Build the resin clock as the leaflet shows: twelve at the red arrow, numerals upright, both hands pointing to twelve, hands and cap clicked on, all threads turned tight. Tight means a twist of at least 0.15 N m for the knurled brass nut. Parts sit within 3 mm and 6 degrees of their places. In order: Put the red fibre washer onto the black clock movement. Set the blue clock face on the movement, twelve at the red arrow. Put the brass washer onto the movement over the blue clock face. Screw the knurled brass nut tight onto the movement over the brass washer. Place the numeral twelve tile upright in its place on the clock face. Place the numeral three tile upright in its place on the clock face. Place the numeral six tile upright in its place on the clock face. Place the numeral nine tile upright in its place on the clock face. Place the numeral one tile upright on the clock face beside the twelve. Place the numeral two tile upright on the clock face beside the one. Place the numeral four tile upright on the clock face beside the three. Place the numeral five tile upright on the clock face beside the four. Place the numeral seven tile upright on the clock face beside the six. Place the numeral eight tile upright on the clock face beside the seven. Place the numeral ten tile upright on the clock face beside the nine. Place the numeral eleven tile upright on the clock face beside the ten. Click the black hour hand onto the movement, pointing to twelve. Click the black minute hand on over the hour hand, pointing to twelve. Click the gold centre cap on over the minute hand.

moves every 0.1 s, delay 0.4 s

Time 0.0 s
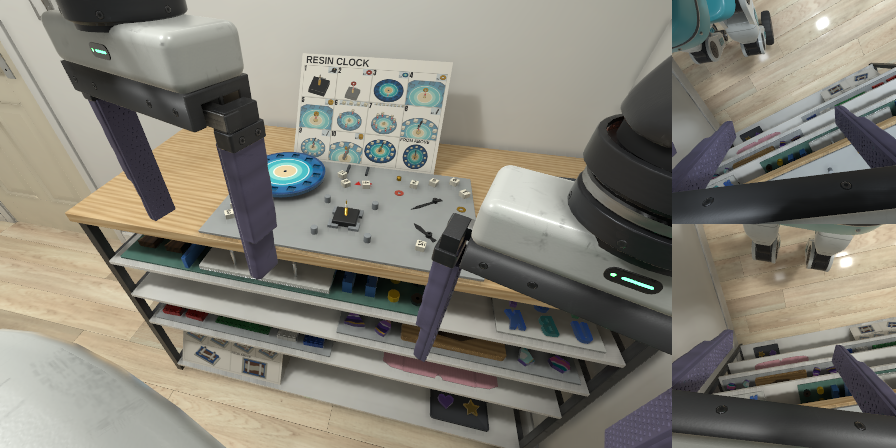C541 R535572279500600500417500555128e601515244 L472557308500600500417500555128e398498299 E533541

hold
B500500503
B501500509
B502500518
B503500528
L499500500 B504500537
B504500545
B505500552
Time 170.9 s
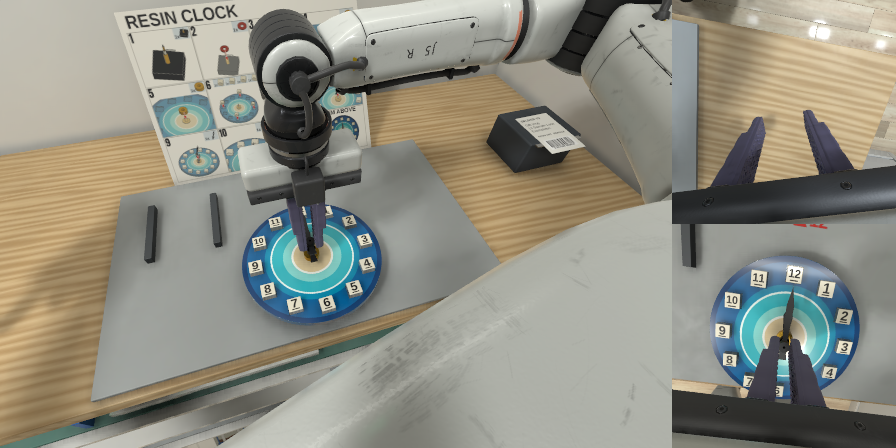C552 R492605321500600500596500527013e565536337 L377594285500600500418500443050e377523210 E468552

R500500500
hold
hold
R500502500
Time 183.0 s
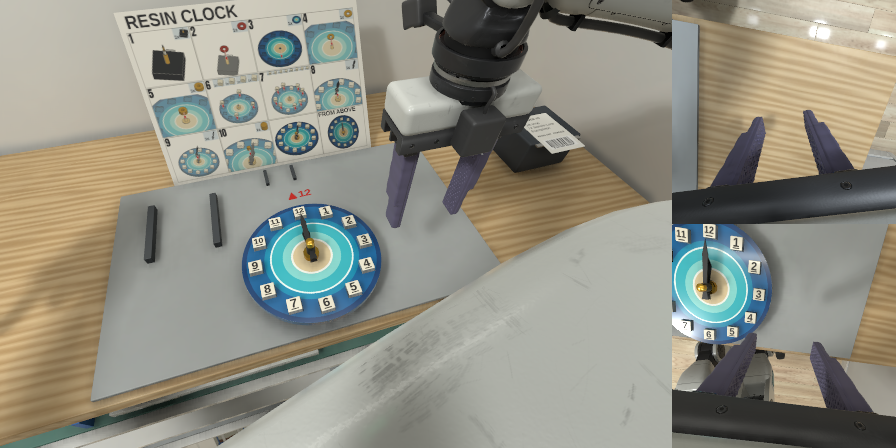C552 R530585319499600500596501527070e604533320 L377594285500600501418500443050e377523210 E468552

hold
hold
hold
hold
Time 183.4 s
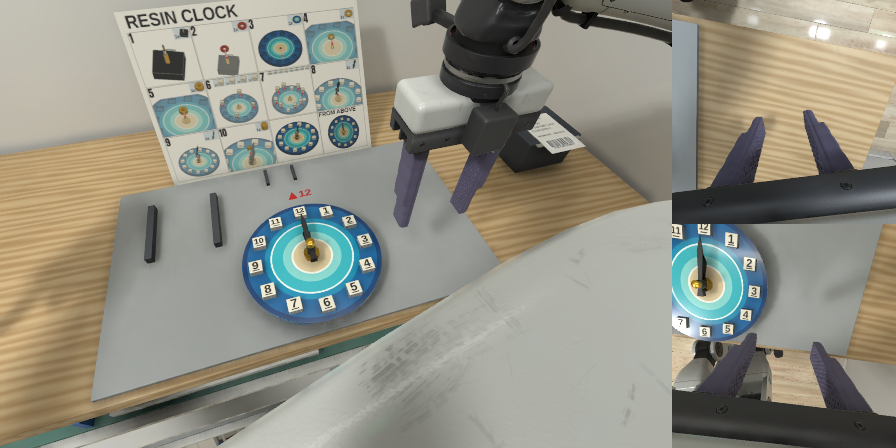C552 R532585319500600500596500527070e605533319 L377594285500600500418500443050e377523210 E468552

hold
hold
hold
hold
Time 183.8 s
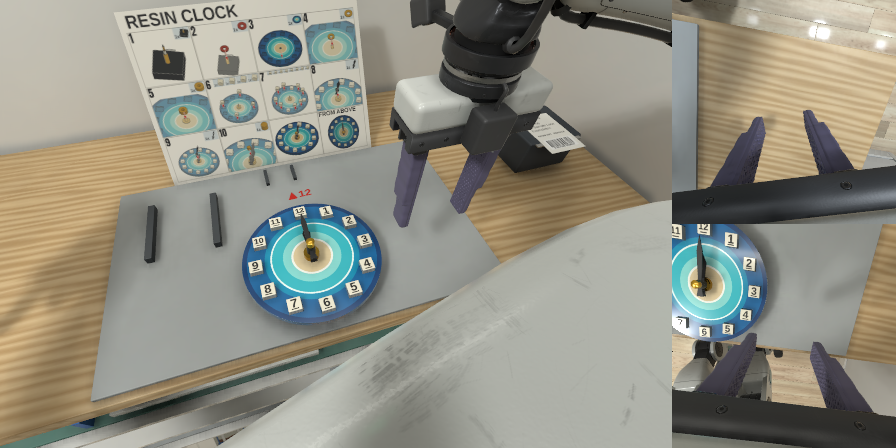C552 R532585319500600500596500527070e605533319 L377594285500600500418500443050e377523210 E468552

hold
hold
hold
hold
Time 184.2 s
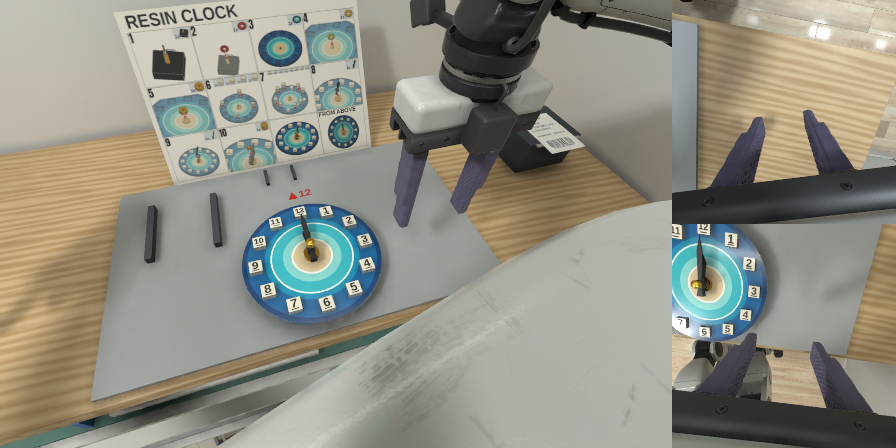C552 R532585319500600500596500527070e605533319 L377594285500600500418500443050e377523210 E468552

done
